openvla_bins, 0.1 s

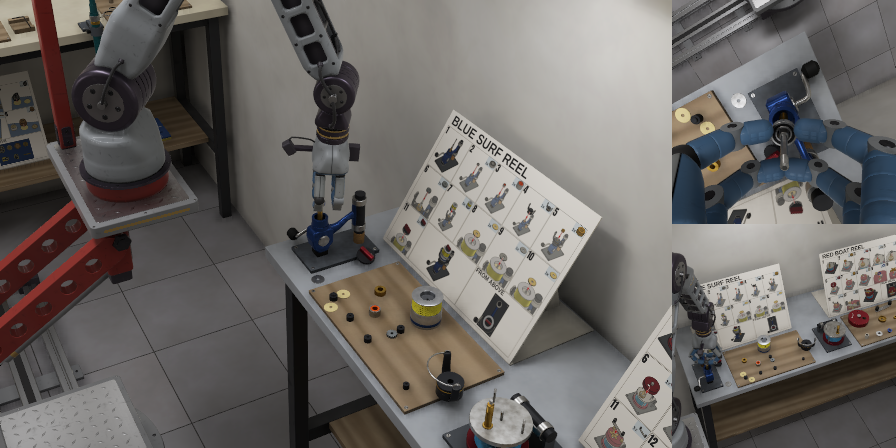R -19 -38 1771, -8 81 58, -4 -58 81, 15, tips 18 -16 131, 18 16 131, -18 6 131, -18 -6 131. Base. Camera 1105, 1 -82 -58

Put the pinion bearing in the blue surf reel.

128 129 129 128 128 128 1 128 128 128 128 128 128 128 128 128 128 128 128 128 128 128
